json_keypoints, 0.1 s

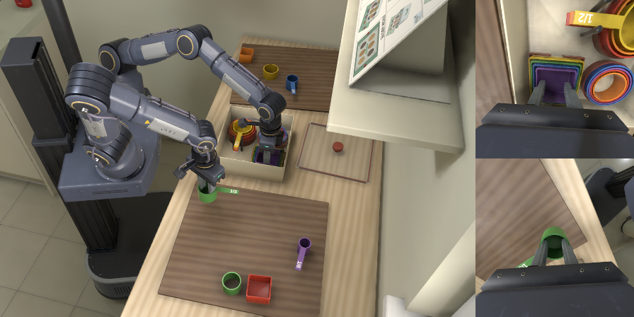R 336 -305 108, 0 0 -100, -68 73 0, 28. L 545 -153 57, 1 0 -100, 32 95 1, 38. Base. Camera 350 -1082 1143, 6 65 -76, 100 -10 0
{"right": {"points": [336.2, -305.2, 227.8, 352.9, -322.7, 107.8, 320.0, -287.2, 107.8]}, "left": {"points": [544.3, -153.4, 176.8, 554.2, -125.2, 57.0, 535.7, -180.5, 56.6]}, "base": [0.0, 0.0, 0.000]}

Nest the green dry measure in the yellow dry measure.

{"right": {"points": [342.2, -291.6, 251.3, 357.5, -312.0, 131.3, 327.5, -270.5, 131.4]}, "left": {"points": [544.0, -152.7, 202.8, 553.9, -124.5, 82.9, 535.4, -179.8, 82.6]}}
